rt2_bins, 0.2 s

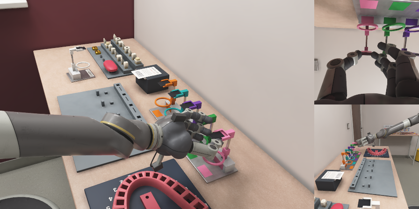R 818 36 1002, 78 52 -35, -55 83 1, 25, tips 0 -26 176, 30 39 178, 0 23 178, -30 39 178. Base. Camera 722 -516 1463, -8 83 -56, 99 12 4

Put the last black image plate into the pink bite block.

0 128 128 128 128 128 128 192 128 109 130 128 128 128 128 151 134 128 128 128 128 128 128
